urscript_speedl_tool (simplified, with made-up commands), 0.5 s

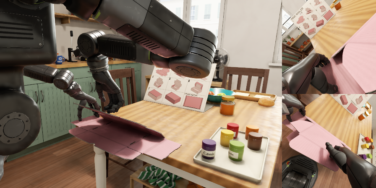R -141 209 654, -27 92 -29, 63 40 67, 0, tips 64 96 80, 23 81 105, 5 84 111, -14 78 106, -31 68 91. L -251 336 955, 1 100 1, -76 1 -65, 76, tips 14 -1 124, 21 -92 125, 5 -92 125, -12 -93 122, -27 -92 108. Base. Camera 353, 0 22 97, 100 -1 0

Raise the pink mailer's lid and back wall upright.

right: speedl(in_tool([-0.007, -0.055, 0.093, 0.13, 0.00, 0.02]), a=5)
right: rq_move(255)
right: set_thumb([0.000, 0.000, 0.000])
right: set_index([0.000, 0.000, 0.000])
right: set_middle([0.001, -0.001, -0.002])
right: set_ring([0.000, 0.000, 0.000])
right: set_little([0.000, 0.000, 0.000])
left: speedl(in_tool([0.000, 0.001, 0.000, 0.00, 0.00, 0.00]), a=5)
left: rq_move(60)
left: set_thumb([0.000, 0.000, 0.000])
left: set_index([0.000, 0.000, 0.000])
left: set_middle([0.000, 0.000, 0.000])
left: set_ring([0.000, 0.000, 0.000])
left: set_little([0.000, 0.000, 0.000])
set_base([0.000, 0.000, 0.000])
